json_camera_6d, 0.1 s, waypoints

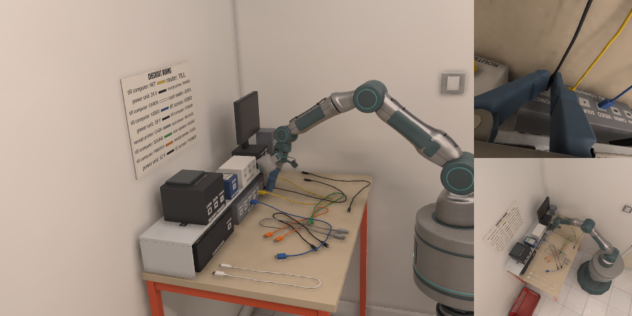R 140 128 1918, -26 91 33, -26 27 -93, 8. Base. Camera 1594, -8 -95 -31
{"arm": {"position": [0.140, 0.128, 1.918], "rotation": [0.932, 0.323, -0.165, -0.257, 0.266, -0.929], "gripper": 0.008}, "base": [0.000, 0.000, 0.000]}

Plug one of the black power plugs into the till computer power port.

{"arm": {"position": [0.137, 0.129, 1.919], "rotation": [0.931, 0.325, -0.163, -0.256, 0.267, -0.929], "gripper": 0.000}, "base": [0.000, -0.001, 0.000]}
